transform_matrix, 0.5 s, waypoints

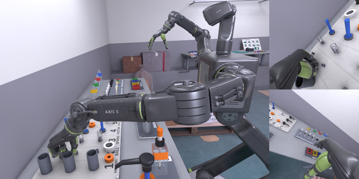R 328 -344 334, 0 0 -100, 100 0 0, 96, tips 15 -12 123, 21 106 124, 4 106 125, -13 107 122, -28 104 102. L 634 400 15, -2 0 -100, -100 7 2, 4, tips 15 -36 125, 24 -56 126, 7 -54 125, -10 -41 61, -21 -40 56. Base. Camera 313 822 413, 16 -94 -31, -99 -15 -4
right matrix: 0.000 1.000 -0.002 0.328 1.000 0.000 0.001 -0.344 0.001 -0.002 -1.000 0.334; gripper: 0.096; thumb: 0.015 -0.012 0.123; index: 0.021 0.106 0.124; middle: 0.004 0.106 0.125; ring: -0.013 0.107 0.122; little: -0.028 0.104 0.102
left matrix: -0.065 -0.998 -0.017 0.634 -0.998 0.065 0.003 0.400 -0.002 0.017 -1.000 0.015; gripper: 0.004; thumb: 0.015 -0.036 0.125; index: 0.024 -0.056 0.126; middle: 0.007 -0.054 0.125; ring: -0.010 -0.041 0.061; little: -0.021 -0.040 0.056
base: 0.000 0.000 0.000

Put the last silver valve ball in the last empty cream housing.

right matrix: 0.000 1.000 -0.001 0.328 1.000 0.000 0.001 -0.344 0.001 -0.001 -1.000 0.334
left matrix: -0.130 -0.991 -0.012 0.565 -0.991 0.130 0.008 0.272 -0.006 0.013 -1.000 0.141; gripper: 0.000; thumb: 0.016 -0.040 0.124; index: 0.023 -0.053 0.125; middle: 0.007 -0.052 0.124; ring: -0.010 -0.041 0.062
